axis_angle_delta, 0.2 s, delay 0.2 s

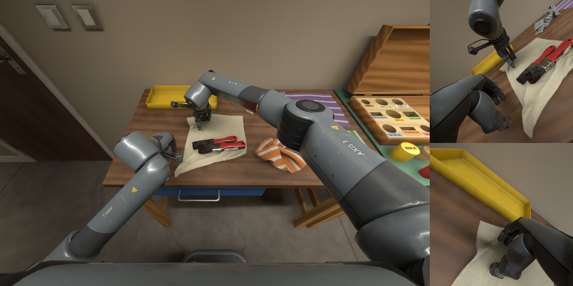R 673 67 870, -12 1 -99, 98 -13 -12, 49, tips 16 13 124, 26 78 125, 6 79 124, -16 80 121. L 454 160 925, 5 0 -100, -100 -1 -5, 35, tips 17 -21 124, 26 -72 125, 6 -73 125, -15 -73 121. Base. Head 0 52. Camera 124 0 1416, 62 0 -79, 0 -100 0

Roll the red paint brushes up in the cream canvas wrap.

right position: 1.6 -0.5 -0.3; rotation: -0.07 -0.73 -0.68 2.9; gripper: 5.2; thumb: 0.0 0.1 0.0; index: 0.0 0.5 0.1; middle: 0.0 0.2 0.0; ring: -0.1 0.0 0.0
left position: 1.8 2.6 1.5; rotation: 0.03 1.00 0.00 2.7; gripper: 3.5; thumb: 0.0 0.0 0.0; index: 0.0 0.0 0.0; middle: 0.0 0.0 0.0; ring: 0.0 0.0 0.0
base: 0.0 0.0 0.0
head: 0.1 -0.1
